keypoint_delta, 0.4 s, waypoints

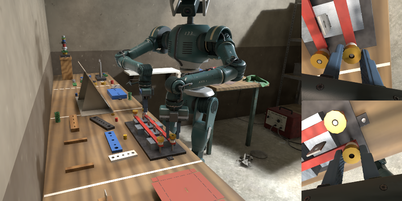R -28 411 1158, 0 100 0, -18 0 98, 27. L 93 412 845, 0 100 1, 100 0 -9, 29. Base. Camera 1344, 0 30 95, 100 -1 0

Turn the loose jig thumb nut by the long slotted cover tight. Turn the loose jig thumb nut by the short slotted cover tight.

R500500500479500531521500469 L500500501465500487535500509 B500500500
